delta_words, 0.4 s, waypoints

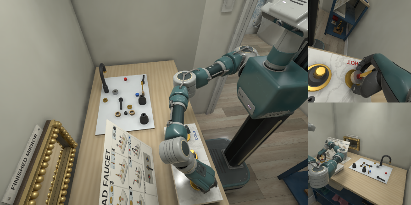R 153 633 186, -1 100 -2, 95 0 -32, 41, tips 15 19 125, 24 74 125, 6 75 125, -10 40 66, -22 39 59. Base. Camera 717, -2 74 68, 100 2 0

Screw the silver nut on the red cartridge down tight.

R right 0 tipaway 0 close 24t500509500i500492501m500492500r500500500l500500500 B500500500
